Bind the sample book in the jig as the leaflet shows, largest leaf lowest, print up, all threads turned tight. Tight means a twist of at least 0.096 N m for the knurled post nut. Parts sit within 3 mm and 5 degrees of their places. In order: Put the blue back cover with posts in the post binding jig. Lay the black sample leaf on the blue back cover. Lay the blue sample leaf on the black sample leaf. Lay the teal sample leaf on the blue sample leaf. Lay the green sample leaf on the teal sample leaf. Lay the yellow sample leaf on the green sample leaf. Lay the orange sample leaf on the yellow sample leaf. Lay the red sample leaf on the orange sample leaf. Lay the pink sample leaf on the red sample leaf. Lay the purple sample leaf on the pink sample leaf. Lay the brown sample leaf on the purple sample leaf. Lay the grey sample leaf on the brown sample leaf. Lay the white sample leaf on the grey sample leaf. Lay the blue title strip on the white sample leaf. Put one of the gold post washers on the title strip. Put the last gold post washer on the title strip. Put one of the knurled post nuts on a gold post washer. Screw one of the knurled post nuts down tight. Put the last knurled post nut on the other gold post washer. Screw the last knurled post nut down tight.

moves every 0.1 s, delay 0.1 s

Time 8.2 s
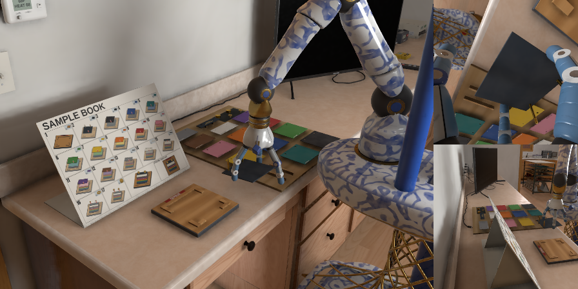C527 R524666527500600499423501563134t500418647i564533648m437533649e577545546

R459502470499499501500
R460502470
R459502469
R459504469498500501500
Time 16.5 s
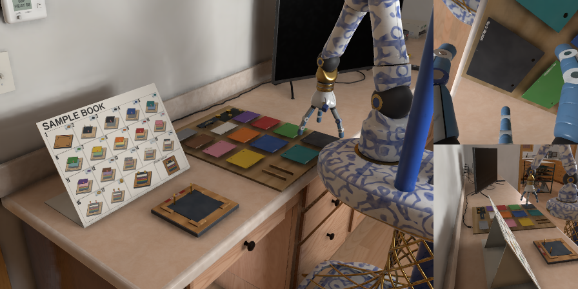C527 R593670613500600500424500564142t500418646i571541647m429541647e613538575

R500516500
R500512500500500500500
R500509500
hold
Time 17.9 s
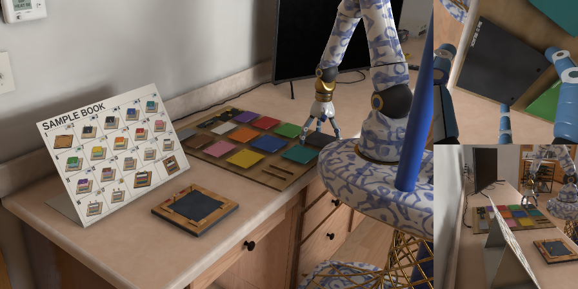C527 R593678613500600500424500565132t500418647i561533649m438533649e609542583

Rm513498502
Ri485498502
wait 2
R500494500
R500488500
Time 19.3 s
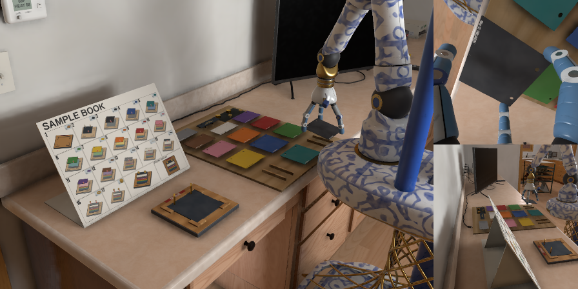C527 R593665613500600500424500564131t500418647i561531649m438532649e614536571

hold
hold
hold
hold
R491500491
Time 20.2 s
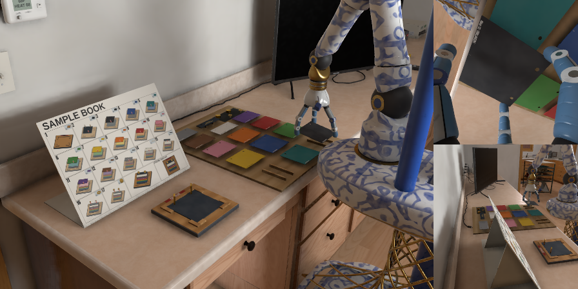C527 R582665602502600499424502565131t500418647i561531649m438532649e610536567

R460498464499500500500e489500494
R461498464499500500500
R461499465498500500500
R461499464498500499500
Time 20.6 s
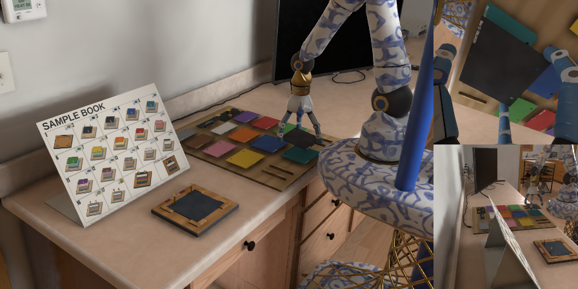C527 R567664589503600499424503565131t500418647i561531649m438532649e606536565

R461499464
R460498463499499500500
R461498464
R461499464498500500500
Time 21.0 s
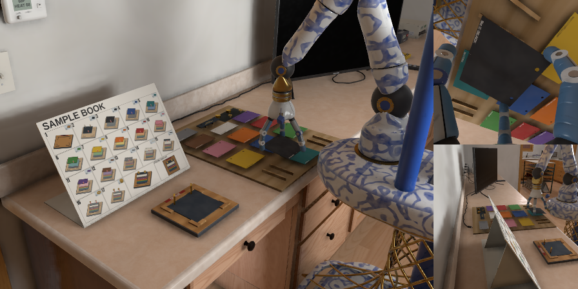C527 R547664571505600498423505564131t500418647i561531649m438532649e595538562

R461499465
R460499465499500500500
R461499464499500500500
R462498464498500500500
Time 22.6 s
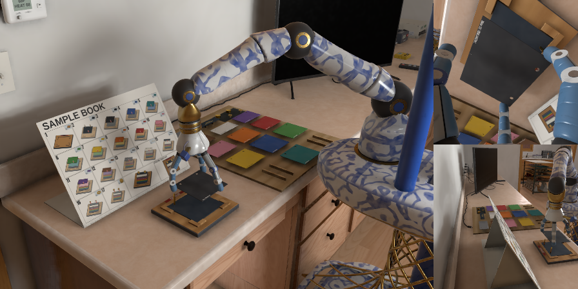C527 R483663512510599493424512564131t500418647i561531649m438532649e551572541

R493508493
R498506498
R499504500
R500504500
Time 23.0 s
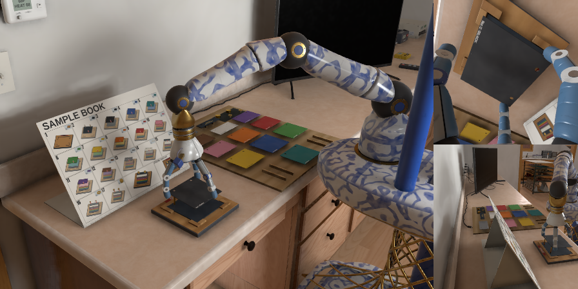C527 R480666509509599492424512564131t500418647i561531649m438532649e548578538

R500503500
hold
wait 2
R500501501
hold
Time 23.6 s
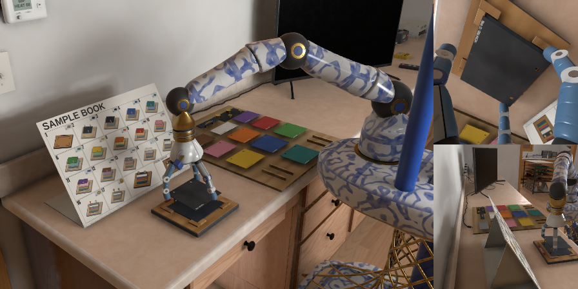C527 R480667509509599492424512564131t500418647i561531649m438532649e548579538

R500502501
R500503500
R500503500
R500503500
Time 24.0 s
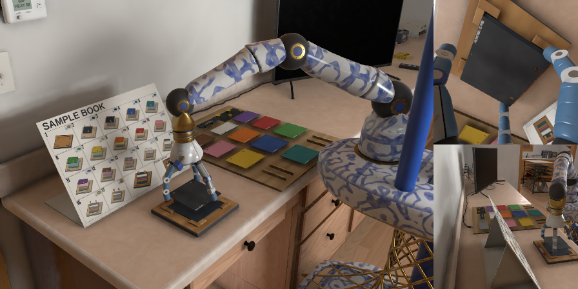C527 R480668509509599492424512564131t500418647i561531649m438532649e548579538

hold
hold
hold
hold
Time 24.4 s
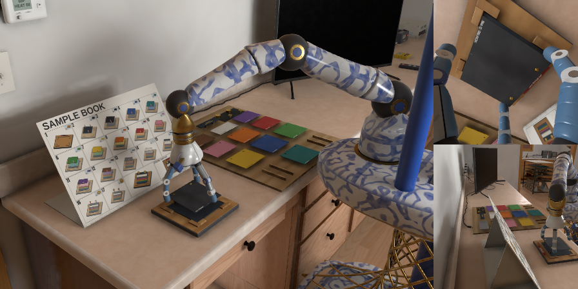C527 R480669510509599492424512564131t500418647i561531649m438532649e547580538

R501501500e499501503
R501503500e499502503
R500503500e498503501
R500502500
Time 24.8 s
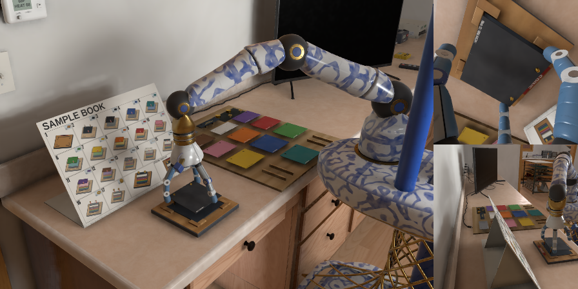C527 R480670509509599492424512564131t500418647i561531649m438532649e547580539

R500502500
R500502500
hold
hold
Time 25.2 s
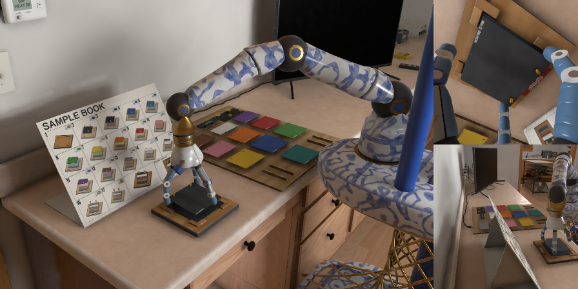C527 R480671509509599492424512564131t500418647i561531649m438532649e547581539

hold
R500503501
R500506501
R500506501
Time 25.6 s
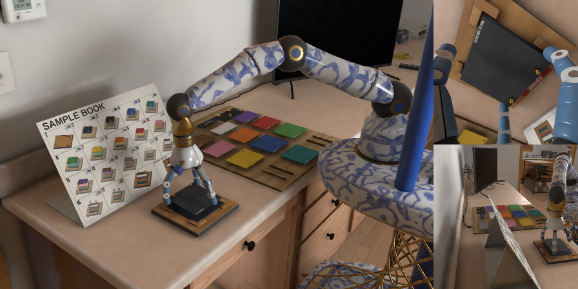C527 R480672510509599492424512564131t500418647i561531649m438532649e547581539

R501506500
R502504499
R501502499
hold
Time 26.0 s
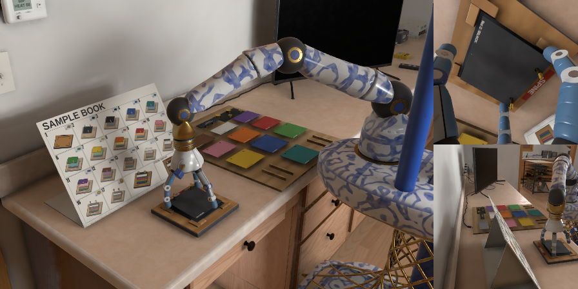C527 R481674509509599492424512564131t500418647i561532649m438532649e546582539

hold
R500500500
hold
hold
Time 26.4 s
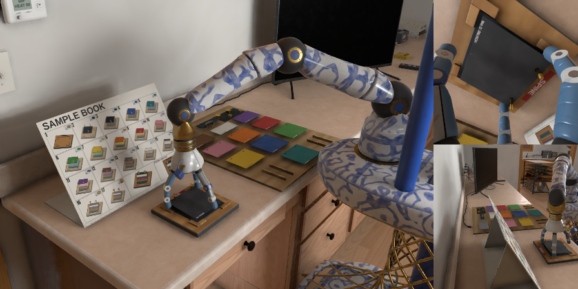C527 R481674509509599492424512564131t500418647i561532649m438532649e546582539

hold
Rt500486492i501501501m499501501
Rt500476485i499499502m501499502
Rt500477484i497498503m504498503
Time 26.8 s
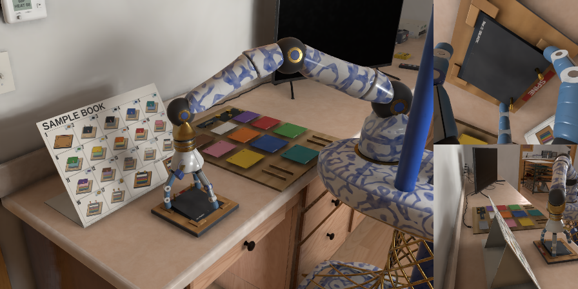C527 R481674509509599492424512564138t500410642i562532649m436533649e546582539

Rt500485489i497498503m503498503
Rt500492493i499500502m501500502
Rt500496496i505504499m496504499
Ri512510495m489508495
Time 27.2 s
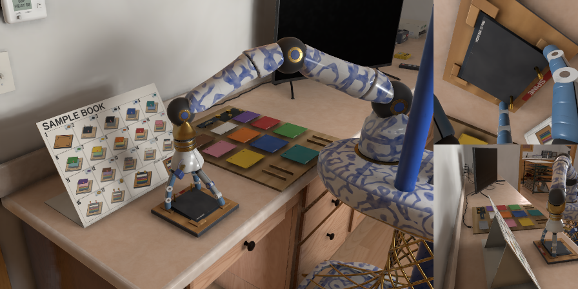C527 R481674509509599492424512564142t500389628i563532652m436532652e546582539

Ri516512492m488509494
Ri511507494m493505496
Ri502502498m500501499
Rm502501500
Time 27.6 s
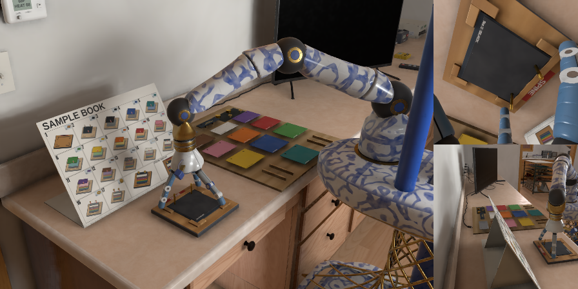C527 R481674509509599492424512564142t500389626i577542645m426540647e546582539

Ri496499501m503500500
Ri496499501m503500500
R500496500501500501500i496499501
R500491500502500502500
R501484500503500503500i498499500
R502479499504500504500
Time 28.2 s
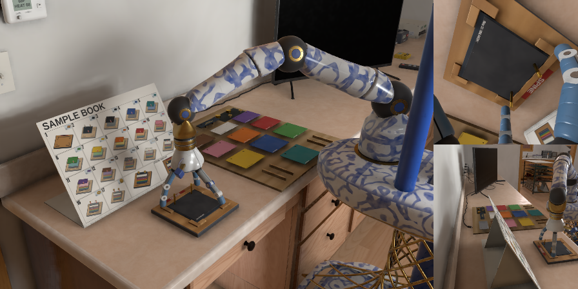C527 R480673509507600494424510564142t500388626i570541647m430540647e547580538

R504480497504500505500
R505483496503499504500
R504490498502500502500
R501497499501500501500
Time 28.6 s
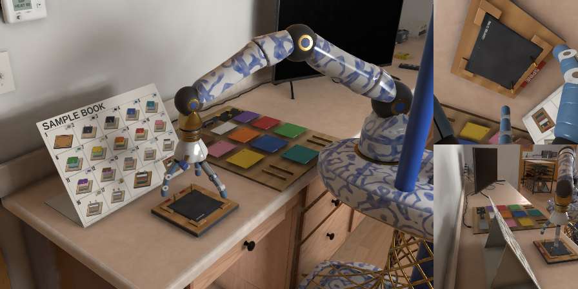C527 R482664508501600499423501564142t500388626i569540647m430540647e552572536

hold
hold
R507500511
R515500523
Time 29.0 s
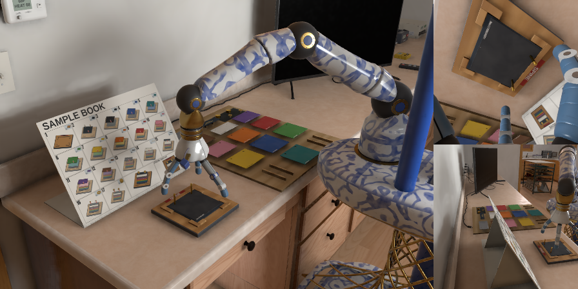C527 R482664508500600500423500564142t500388626i569540647m430540647e552571536

R523500535
R527501541
R529502545
R530501546
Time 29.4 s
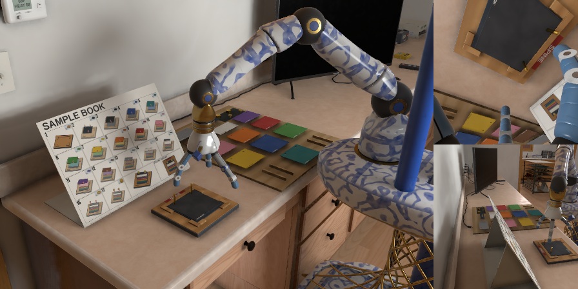C527 R491664522499600500423500564142t500388626i569540647m430540647e559562544

R530501546
R530501546
R530502545
R529502545
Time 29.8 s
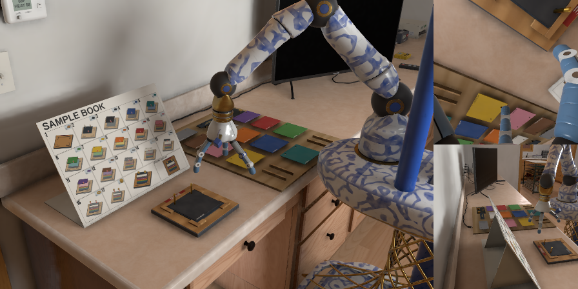C527 R504665542499600500423499564142t500388626i569540647m430540647e568553553

R529502546
R529501545
R530501545e518492521
R530502546e518494521
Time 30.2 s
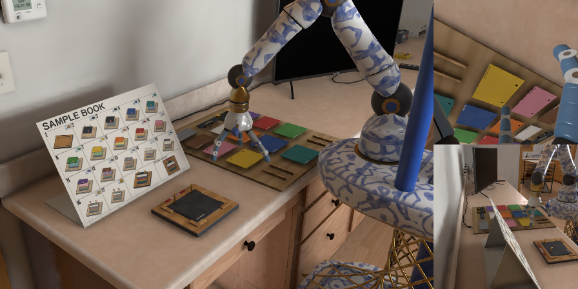C527 R518666564499600500423500564142t500388626i569540647m430540647e579547564

R529502546
R529501545
R530501545
R529502545
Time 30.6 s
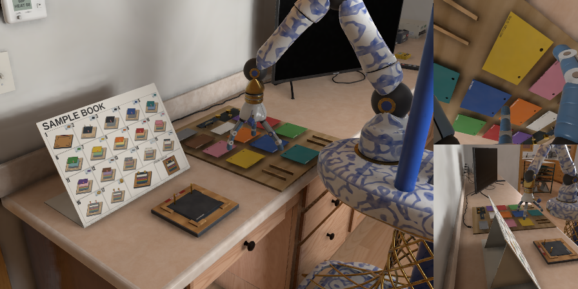C527 R531667584499600500423500564142t500388626i569540647m430540647e587545571

R527502543
R524502537
R519501528
R514500520
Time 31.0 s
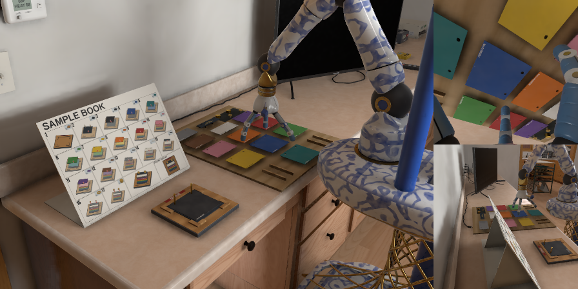C527 R542668600499600500423500564142t500388626i569540647m430540647e591545577

R507500511
R502500504
hold
hold
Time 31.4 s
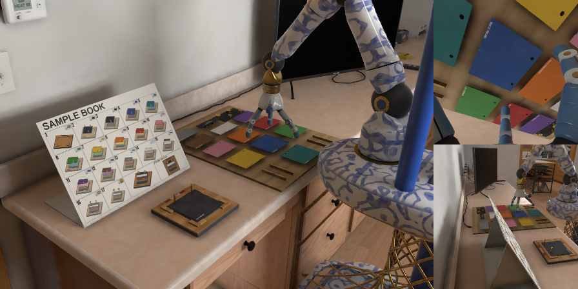C527 R545668605500600500423500564142t500388626i569540647m430540647e593545579

R501510499
R502519498
R501521498
R500516499
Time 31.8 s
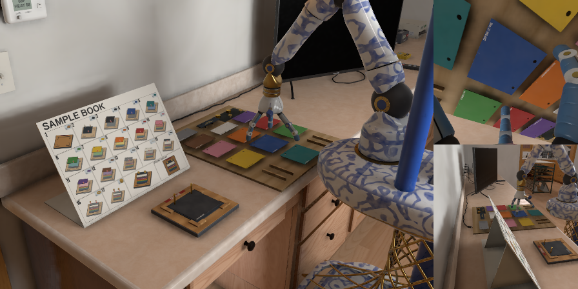C527 R546673605500600500423500564142t500388626i569540647m430540647e590548581

R501512500
R500508500
R500505500
hold
